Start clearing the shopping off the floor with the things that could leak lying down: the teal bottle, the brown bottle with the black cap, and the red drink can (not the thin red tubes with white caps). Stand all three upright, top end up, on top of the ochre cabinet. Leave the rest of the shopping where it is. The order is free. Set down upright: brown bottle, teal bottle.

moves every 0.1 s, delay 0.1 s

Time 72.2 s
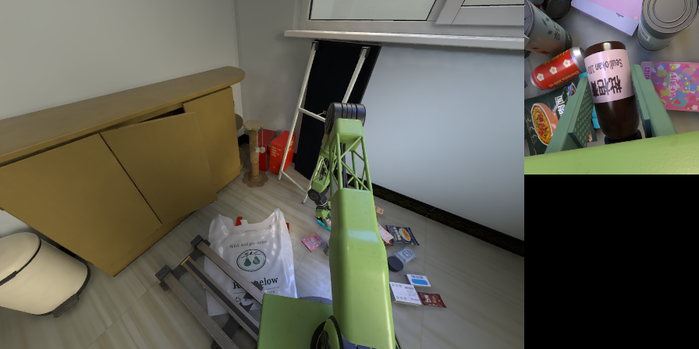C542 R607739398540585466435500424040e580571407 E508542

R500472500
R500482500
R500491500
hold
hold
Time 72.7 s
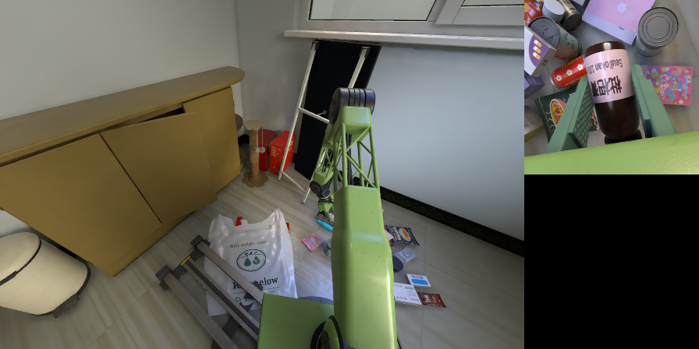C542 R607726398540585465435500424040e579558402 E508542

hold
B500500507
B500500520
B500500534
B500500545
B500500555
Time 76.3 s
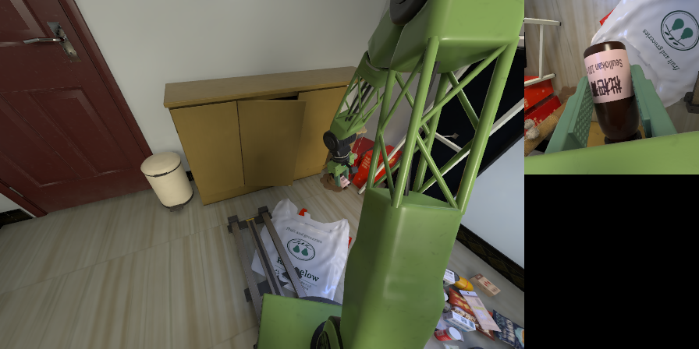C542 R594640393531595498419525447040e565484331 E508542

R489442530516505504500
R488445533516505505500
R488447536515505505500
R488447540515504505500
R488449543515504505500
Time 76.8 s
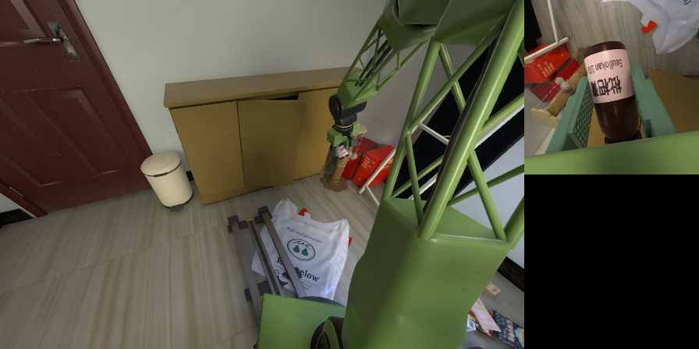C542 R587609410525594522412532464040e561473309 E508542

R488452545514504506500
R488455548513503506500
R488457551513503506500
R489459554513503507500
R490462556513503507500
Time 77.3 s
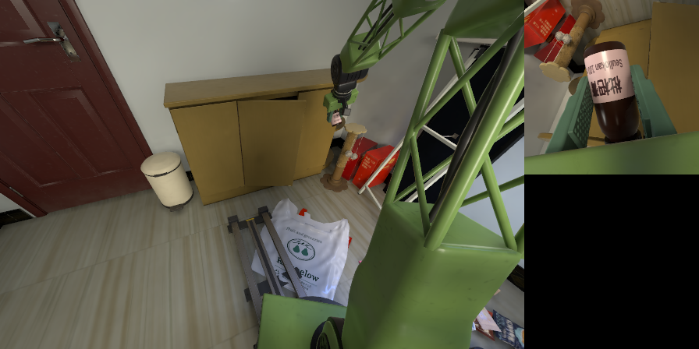C542 R580582435517588544407529479040e559472306 E508542

R490465557512503507500
R490468559512502507500
R491471562511502507500
R491474563511502507500
R492478564511502506500
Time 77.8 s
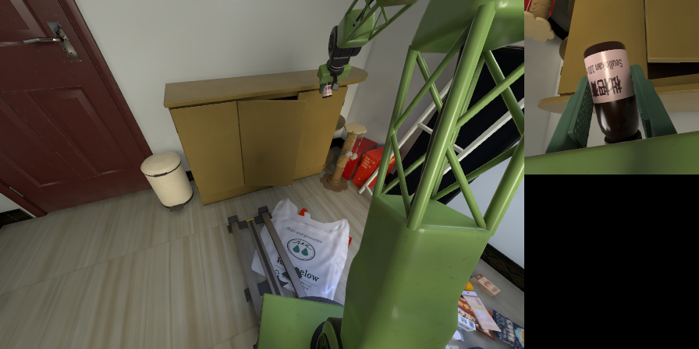C542 R574562467508579561402519489040e560477319 E508542

R493480565510502506500
R493484567510501506500
R494488567510501506500
R495491568510501505500
R495494568510500505500
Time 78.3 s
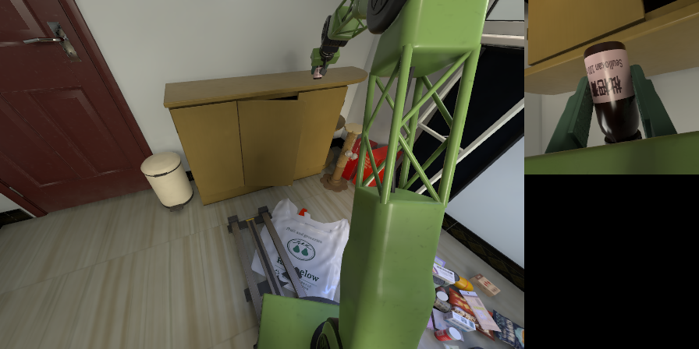C542 R569551503502567574400508495040e561490343 E508542

R496500568510500505500
R498504566509501504500
R498508562507501503500
R499511557506500502500
R500515551
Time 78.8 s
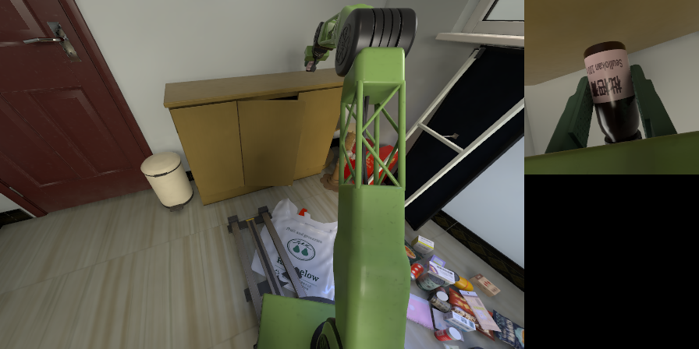C542 R567550539497556583400500497040e562513371 E508542

R501518545
R501518536
R500516528
R500511519
R500509512
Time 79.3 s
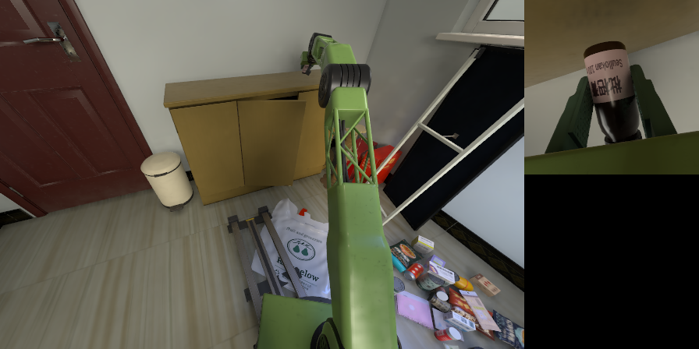C542 R567558561497554584400499496040e563541394 E508542

R500503505
hold
hold
hold
R501502500
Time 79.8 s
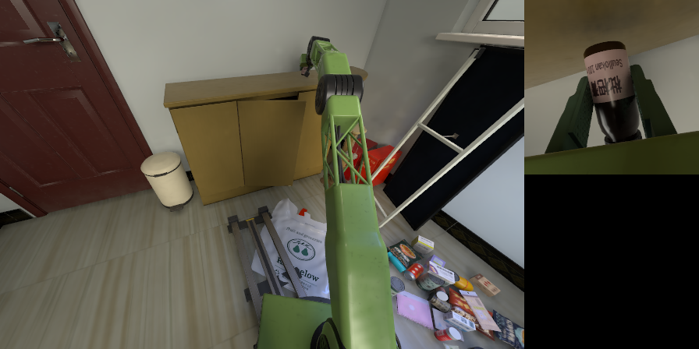C542 R567561565497553585400500496040e563546397 E508542

R500505500501500499500
R500506500
R500504500500500500500
R500506500
R500506500
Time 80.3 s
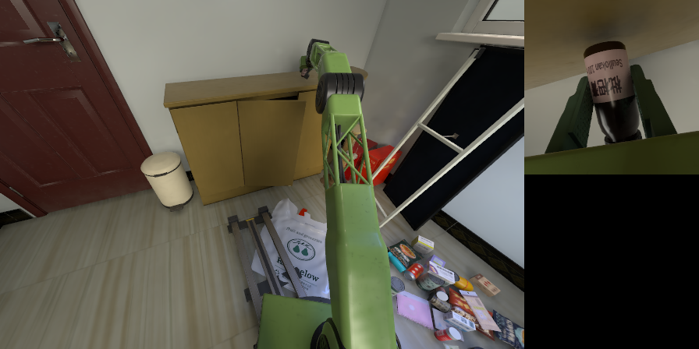C542 R567563565497553585400500496040e562545397 E508542

R500505499
R500505500
R500504500
R500506500
R500505499
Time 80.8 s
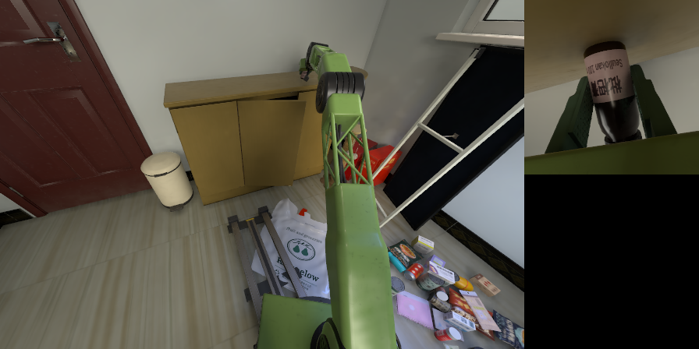C542 R567566565497552585400500496040e562545396 E508542

R500500500500500500500
hold
hold
hold
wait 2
R500501500500500500534
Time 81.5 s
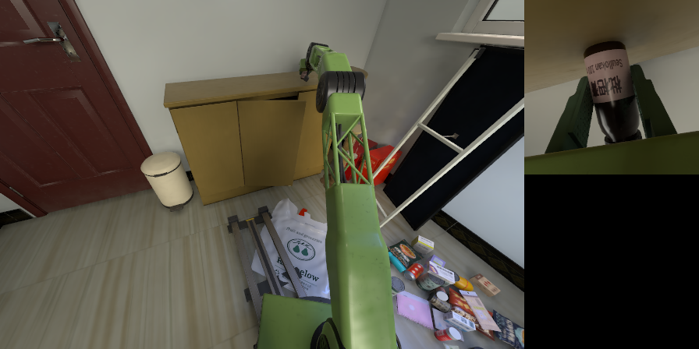C542 R567566565497552585400500496040e562544396 E508542

hold
hold
hold
hold
hold
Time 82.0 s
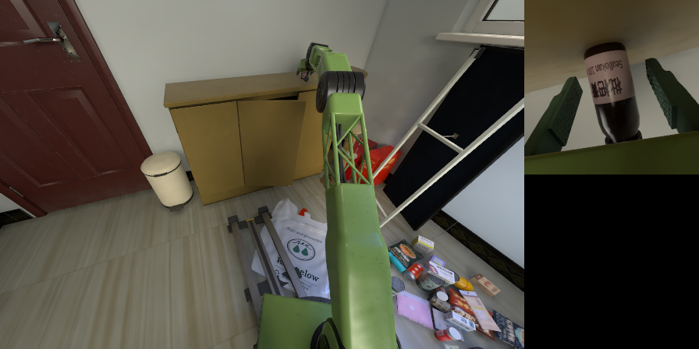C542 R567566565497552585400500496075e562544396 E508542

hold
R500499497
R501498493
R501495485
R501495478499500500500
R501490470
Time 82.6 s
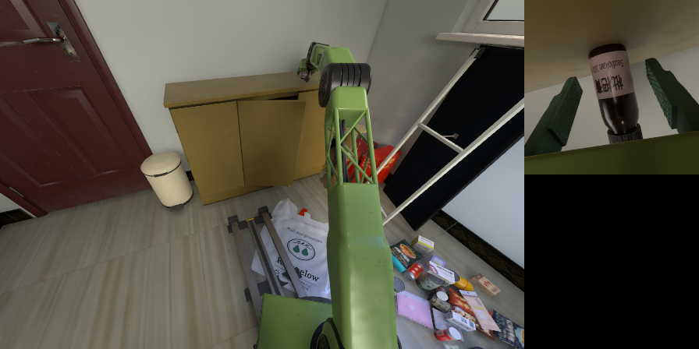C542 R567565560497552585400501496075e562538392 E508542

R501489463
R501485454498500499500
R502484447496499498500
R503484441494499497500
R504486437492499496500
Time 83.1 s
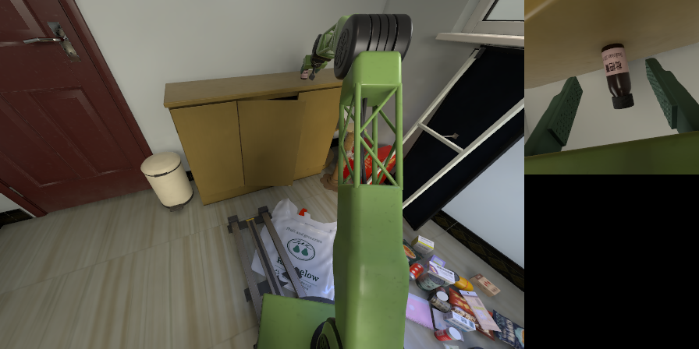C542 R568558535498555584400502496075e562513371 E508542

R505491435492499495500
R506495434492499495500
R507501435490499495500
R508507435490499494500
R510515436489498494500
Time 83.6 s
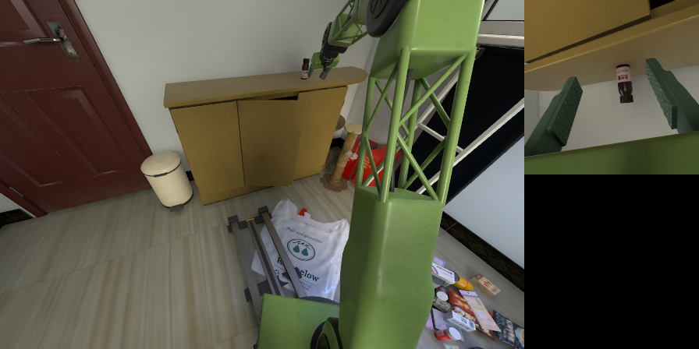C542 R572555499502566575401511493075e562490342 E508542

R511521437488498494500
R512529440488498493500
R513534442487498493481
R514541446486498494500
R514545450486498494500
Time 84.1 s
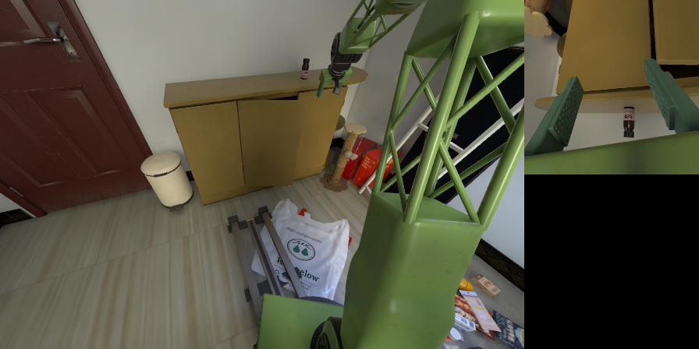C542 R578570465509579560403521486066e562478321 E508542

R514549455485497493500
R514551458485497493500
R514555462485497494500
R514556465484496494500
R514558468484496494500
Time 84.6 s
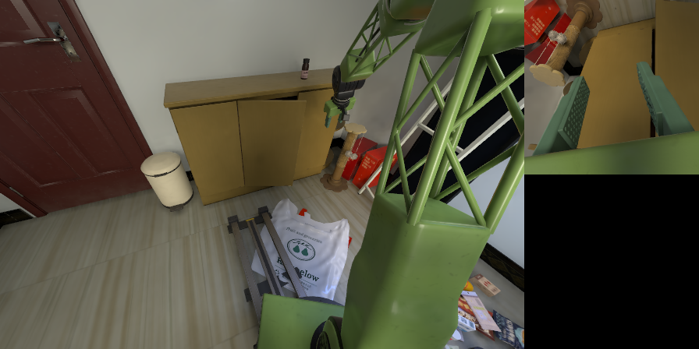C542 R586598441516591538408527473056e563477319 E508542

R514559470484495495500
R513560474484495495500
R512561476484495495500
R512561478485495496500
R512561481485494496500
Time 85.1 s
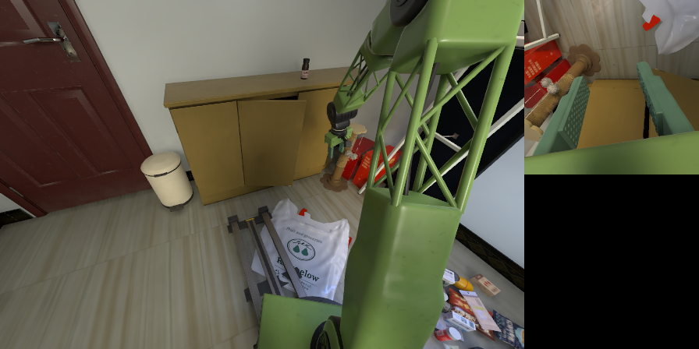C542 R594631426523597513414526456056e567486335 E508542

R511561484485494496500
R510562485486494497500
R510562487486494497500
R510562490487494497500
R509562492488494497500
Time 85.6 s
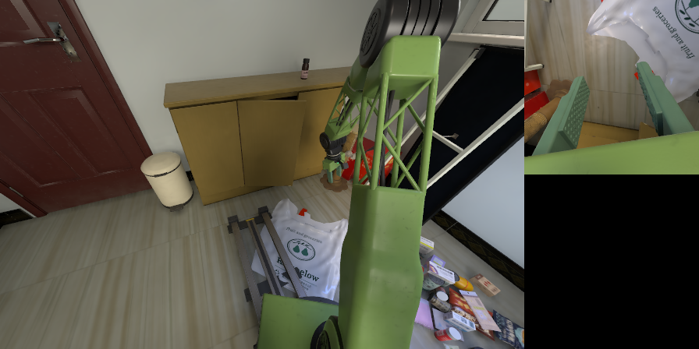C542 R600666417529595489421517440056e572505361 E508542

R508563494488493498500
R507563496489493498500
R507563498490494498500
R506562500491495499500
R505561502492495499500
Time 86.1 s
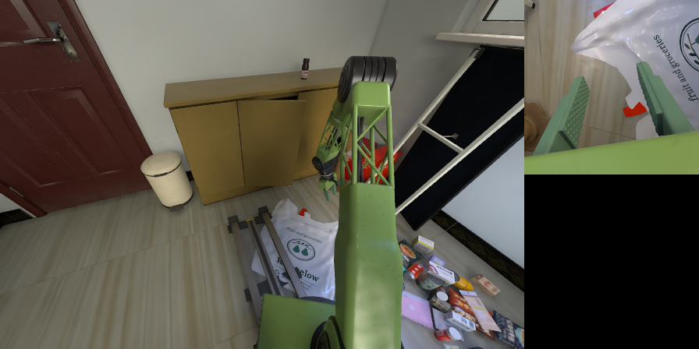C542 R604701415535590473430506429056e575533387 E508542

R503553503494495499500
R502544503496497499500
R502531503498498499500
R501520502499498500500
R500509501
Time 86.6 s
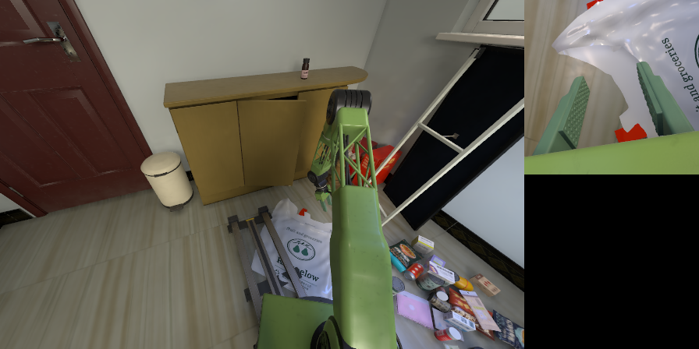C542 R606725416538586467435500424056e577559403 E508542

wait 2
R500500500
hold
B500500498
B500500491
B500500478
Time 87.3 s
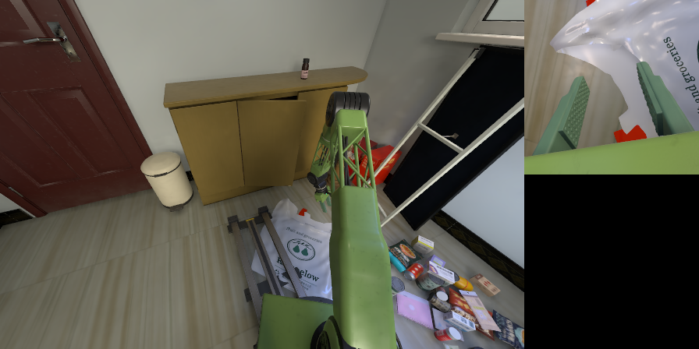C542 R606727416538587467435500424056e577561404 E508542

B500500463
R500500500 B500500451
B500500442
B500500435
B500500430
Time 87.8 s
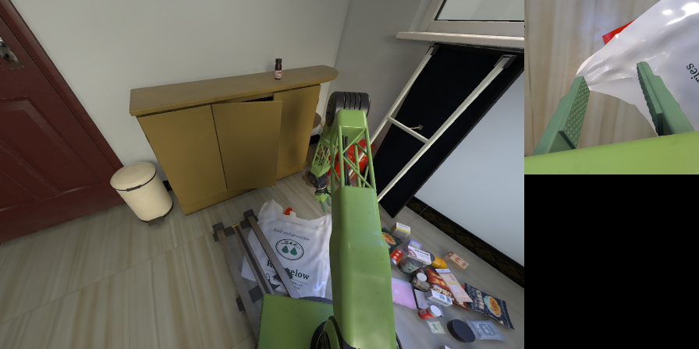C542 R606727416538587467435500424056e577561404 E508542

B500500428
B500500429
B500500433
B500500440
B500500449
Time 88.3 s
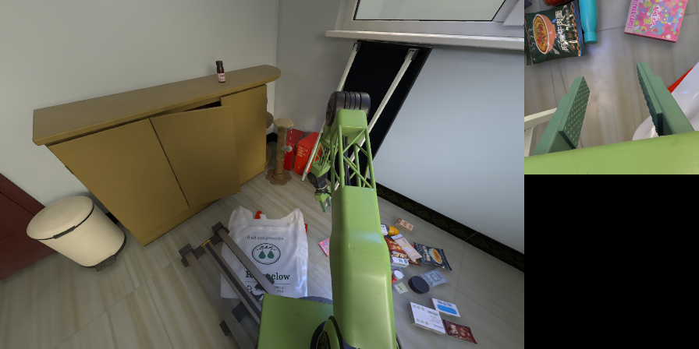C542 R606727416538587467435500424056e577561404 E508542

B500500461
B500500474
B500500487
hold
hold
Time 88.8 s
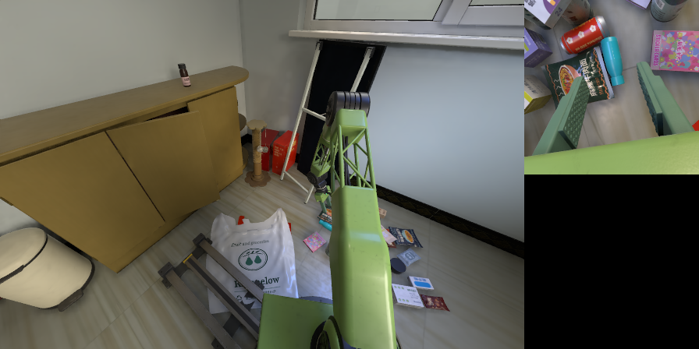C542 R605727417538587467435500424056e577561404 E508542

hold
hold
R500509500
R500519500
R501531500
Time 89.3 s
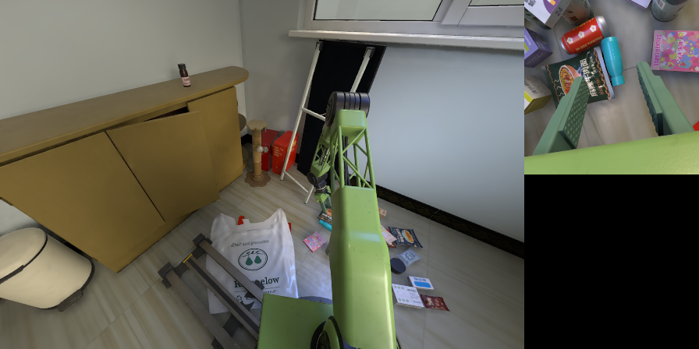C542 R606728417538587467435500424056e577563405 E508542

R503538498
R506543495
R509542493
R511540491
R512536490
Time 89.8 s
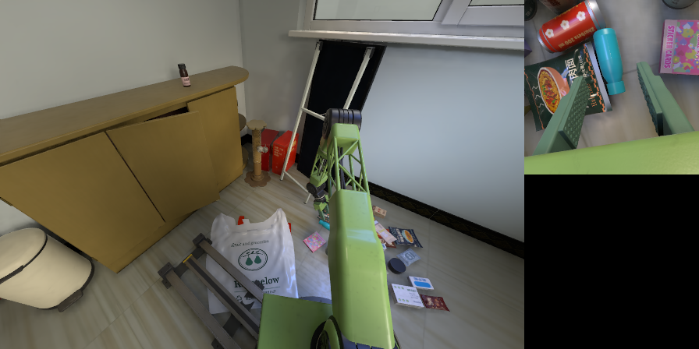C542 R608749415538587467435499424056e580581411 E508542

R510530491
R509525492
R509520492
R508517493
R506515495
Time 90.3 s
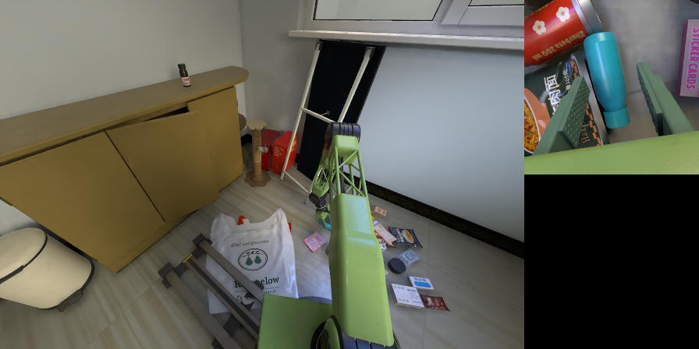C542 R614765410538587467435500424056e587596414 E508542

R505513495
R504509497
R503506498
hold
R500501499
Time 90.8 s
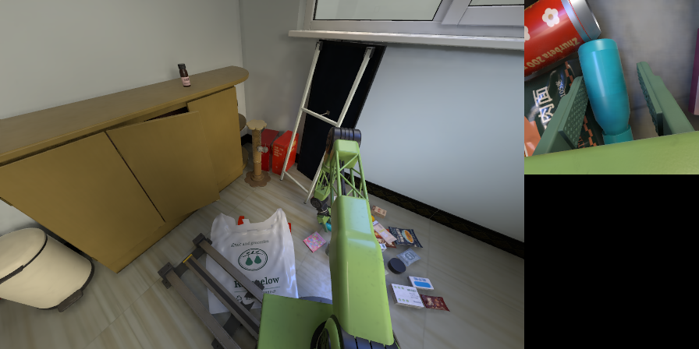C542 R616771408538587467435500424056e590602415 E508542

hold
R500500500500501500471
hold
R500500500500500500500
hold
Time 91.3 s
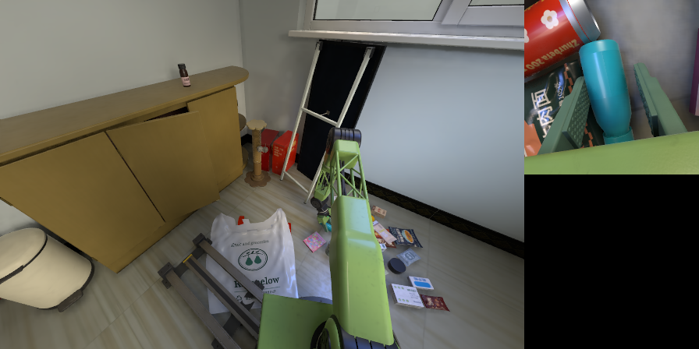C542 R616772407538587467435500424044e590602415 E508542

hold
hold
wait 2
R500498500
R500494500
R500488500
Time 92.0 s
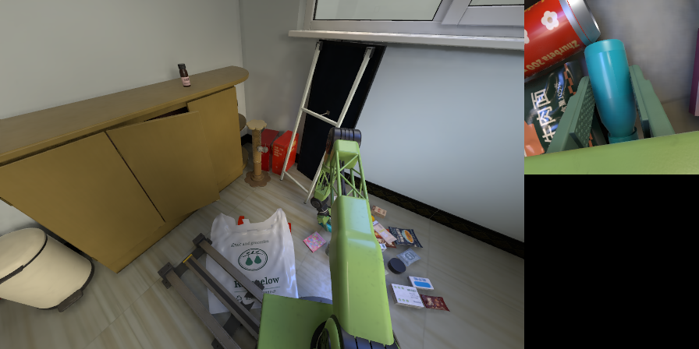C542 R616771407538587467435500424039e590602415 E508542

R500482500
R500475500
R500469500
R500464500
R500460500
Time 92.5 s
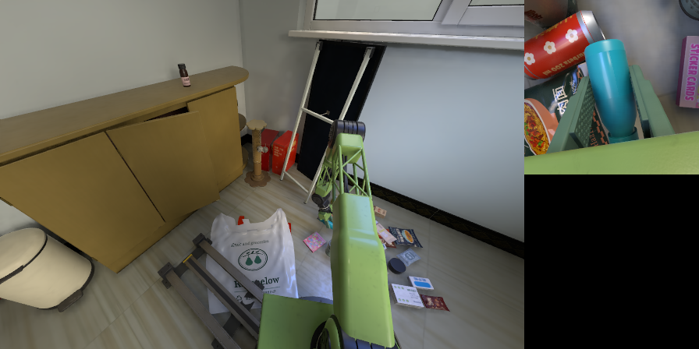C542 R616760407538587468435500424039e589590412 E508542

R500458500
R500458500
R501459500
R501460500
R500467500
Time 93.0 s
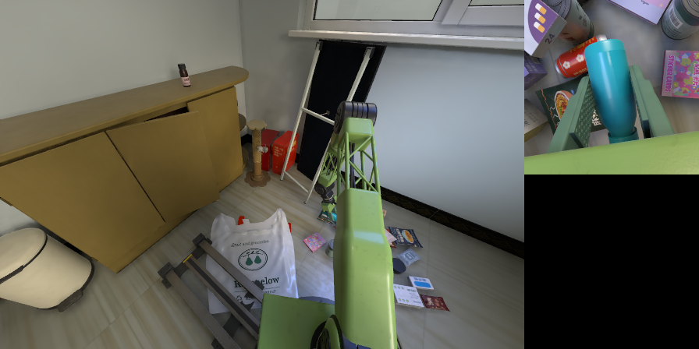C542 R617737407538587468435500424039e588569405 E508542

R500477500
R500487500
R500494500
hold
hold
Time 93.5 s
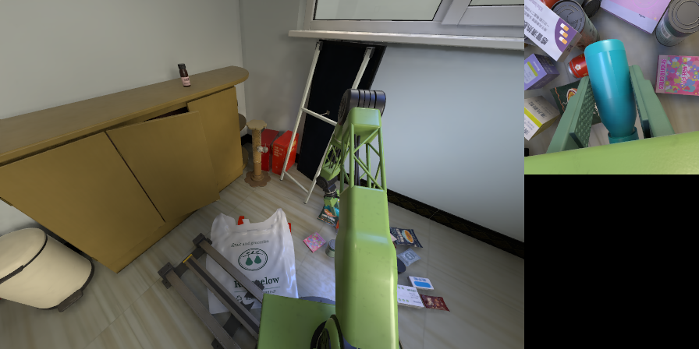C542 R617726407538587467435500424039e587559401 E508542

B500500501
B500500507
B500500519
B500500533
B500500545
B500500555
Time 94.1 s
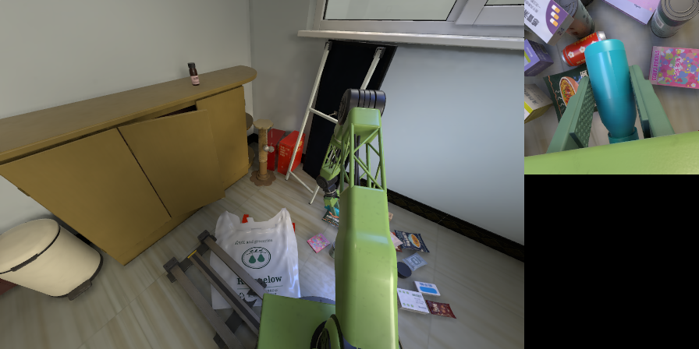C542 R617726407538587467435500424039e587559401 E508542

B500500563
B500500569
B500500572
B500500572
B500500570
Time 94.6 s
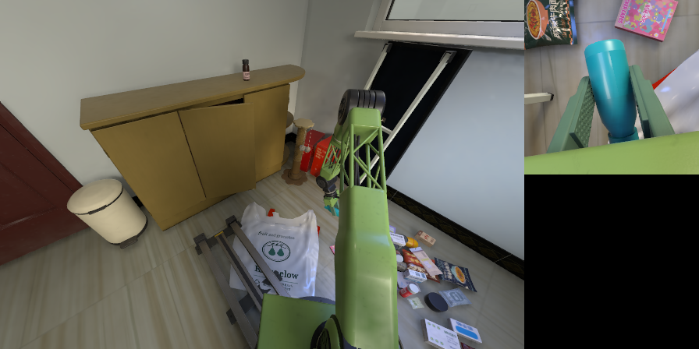C542 R617726407538587467435500424039e587559401 E508542

B500500565
B500500558
B500500548
B500500537
B500500524
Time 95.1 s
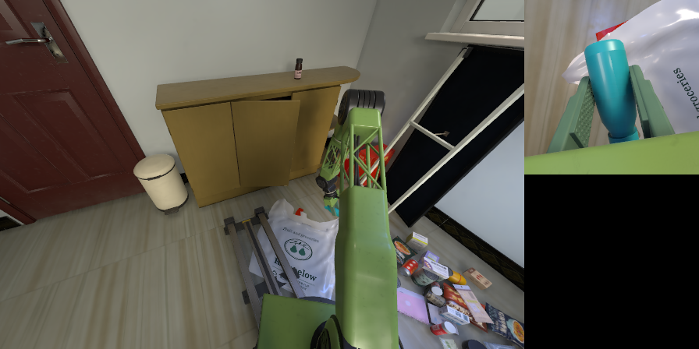C542 R617726407538587467435500424039e587559401 E508542

B500500511
hold
hold
hold
hold
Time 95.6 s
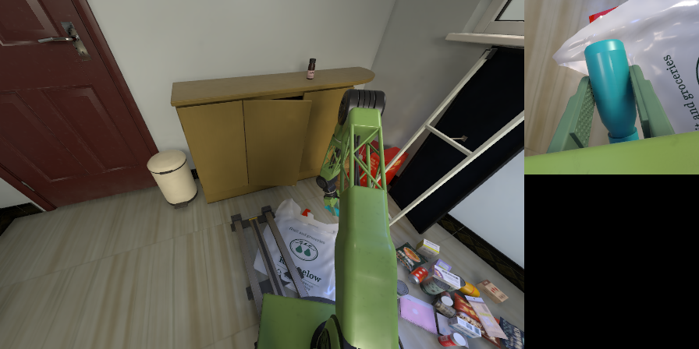C542 R617726407538587467435500424039e587559401 E508542

R499491497
R497481492
R495466488501501500500
R493455485501502501500
R492446484502503501500
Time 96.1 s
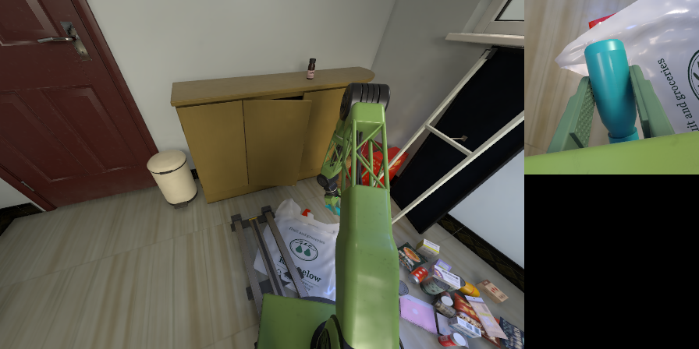C542 R615718404538587468434500424039e586551396 E508542

R491442484503505502500
R490439486505506502500
R490439489506506502500
R490439493507506502500
R489439497508506503500
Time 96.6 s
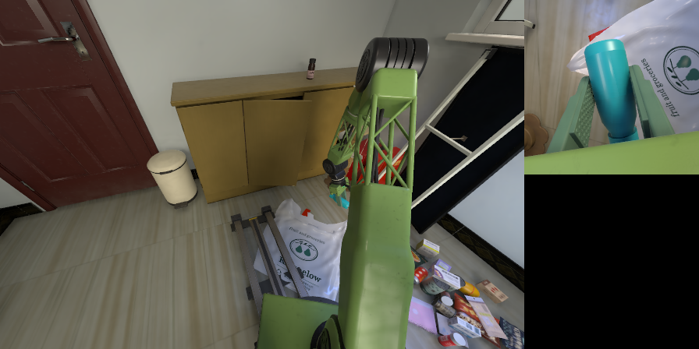C542 R610686396532591472428505431039e581520375 E508542

R488439501510506503500
R488439503511507503500
R488440507512507504500
R488441511512506504500
R487441515513505505500
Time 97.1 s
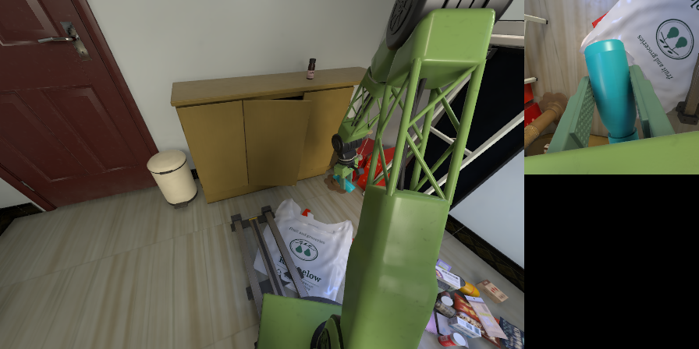C542 R604652397524596488420513442039e575493345 E508542

R486442518514505505500
R486443522514505505500
R486444525514504506500
R485445528514504506500
R485446532514504506500
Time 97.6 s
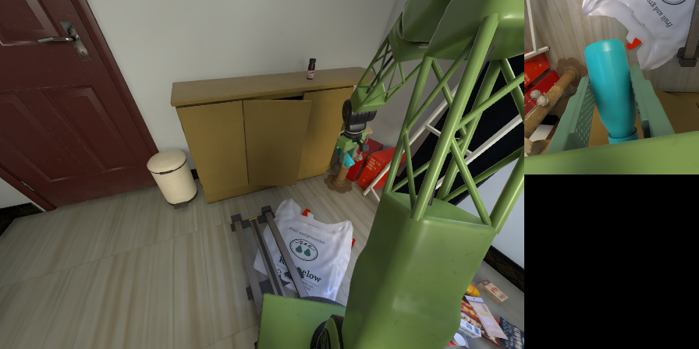C542 R596619408515598511413518454039e569478319 E508542

R484448536514503507500
R484450538514502507500
R483452541514501507500
R483454545514501507500
R483456547513501507500
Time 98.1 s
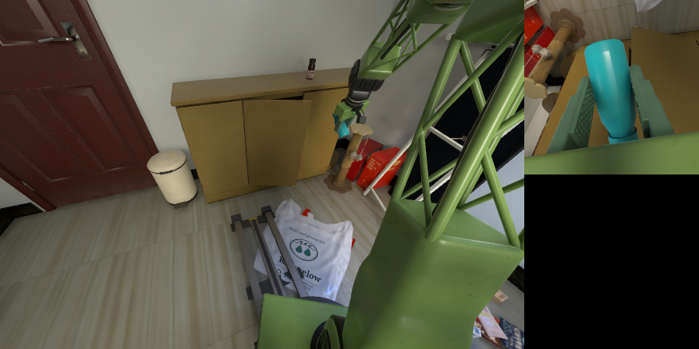C542 R587590428504593535409517464039e565473307 E508542

R483458549513501508500
R483461552513500508500
R483465555512500508500
R483469557511500507500
R483471558511499507500
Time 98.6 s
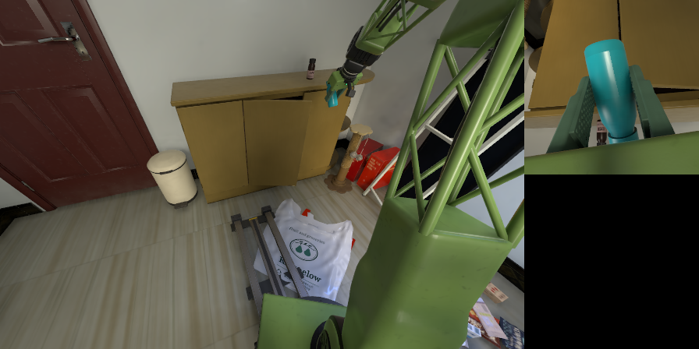C542 R577567455491583556406511468039e565475313 E508542

R483474559511499507500
R483478561511499507500
R482482562511499507500
R483485563510499507500
R483489564510498506500
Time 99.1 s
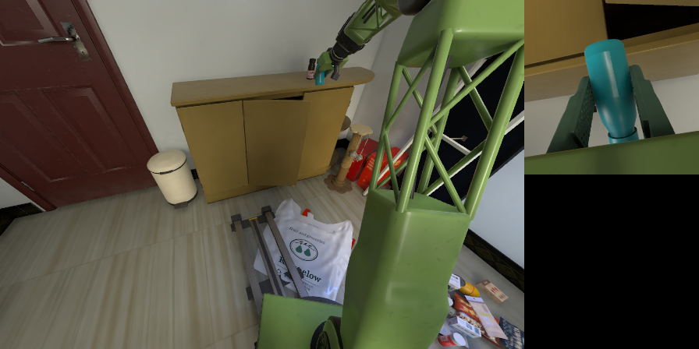C542 R567553488481569570405505469039e565484332 E508542

R484494564509498505500
R484498564509499505500
R484502564509499505500
R484508563507499504500
R485513560506499503500
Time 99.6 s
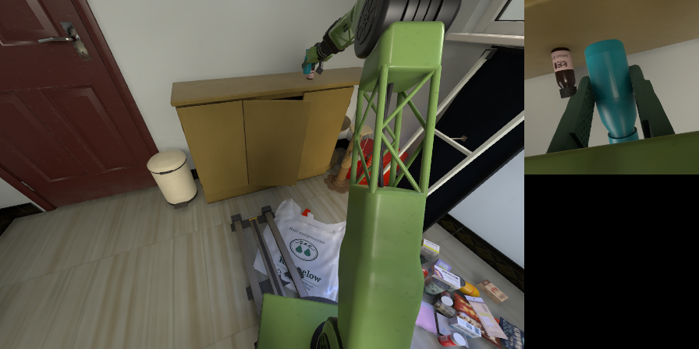C542 R558549522472555579406500466039e565501358 E508542

R487516553
R489518545
R490518535
R493517526
R496511516
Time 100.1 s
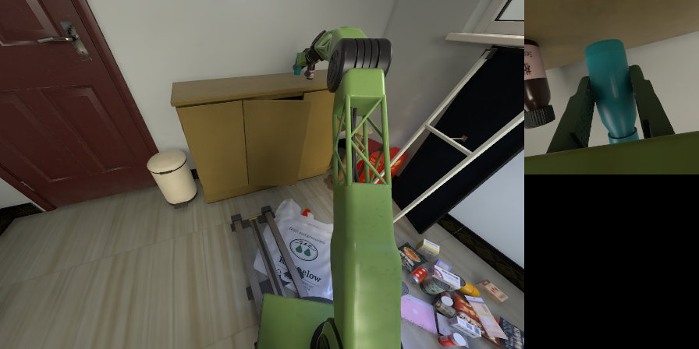C542 R551557549470551581406500465039e563525382 E508542

R497508510
hold
R500502501
hold
hold
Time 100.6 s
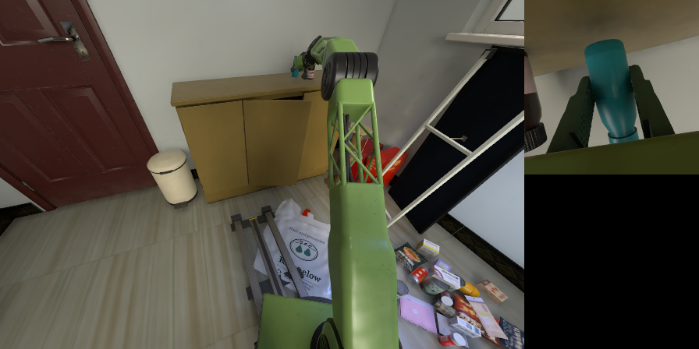C542 R549560554470550581406500465039e562531387 E508542

hold
R500502500
R500504500
R500506500500499500500
R500505500
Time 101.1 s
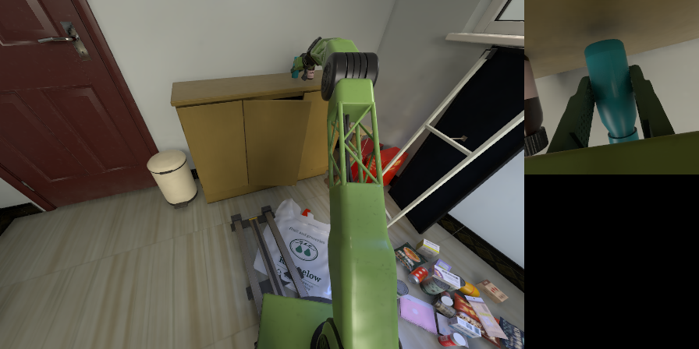C542 R549562554470550581406500465039e562531387 E508542

R500505500
R500505500
R500506500
R500506500
R500505500
